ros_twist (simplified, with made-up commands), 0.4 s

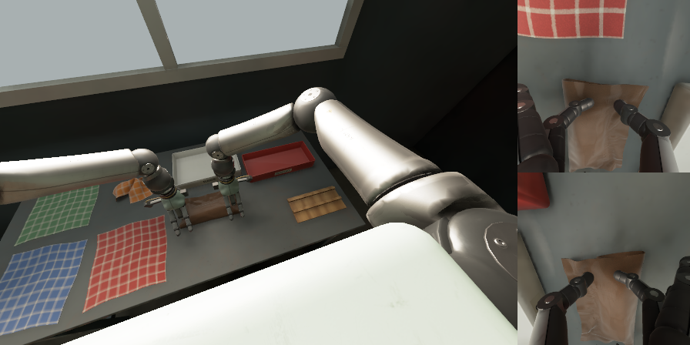R 506 -21 862, 0 0 -100, -100 0 0, 29, tips 0 -24 145, 23 103 129, 0 22 146, -23 99 133. L 512 187 860, 1 0 -100, 100 0 1, 29, tips 0 24 144, 23 -103 129, 0 -22 147, -23 -101 131. Base. Head -18 54. Camera 126 -22 1545, 56 -18 -81, -31 -95 0

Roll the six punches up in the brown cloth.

right_twist: {linear: {x: 0.000, y: 0.000, z: -0.035}, angular: {x: -0.01, y: -0.02, z: 0.02}}
right_gripper: {position: 0.029}
right_thumb: {thumb_x: 0.000, thumb_y: 0.000, thumb_z: 0.000}
right_index: {index_x: 0.000, index_y: 0.000, index_z: 0.000}
right_middle: {middle_x: 0.000, middle_y: 0.000, middle_z: 0.000}
right_ring: {ring_x: 0.000, ring_y: 0.006, ring_z: -0.003}
left_twist: {linear: {x: 0.000, y: 0.000, z: -0.035}, angular: {x: 0.00, y: 0.00, z: 0.00}}
left_gripper: {position: 0.029}
left_thumb: {thumb_x: 0.000, thumb_y: 0.000, thumb_z: 0.000}
left_index: {index_x: 0.000, index_y: 0.000, index_z: 0.000}
left_middle: {middle_x: 0.000, middle_y: 0.000, middle_z: 0.000}
left_ring: {ring_x: 0.000, ring_y: 0.000, ring_z: 0.000}
cmd_vel: {linear: {x: 0.000, y: 0.000}, angular: {z: 0.000}}
head: {pan: 0.00, tilt: 0.00}
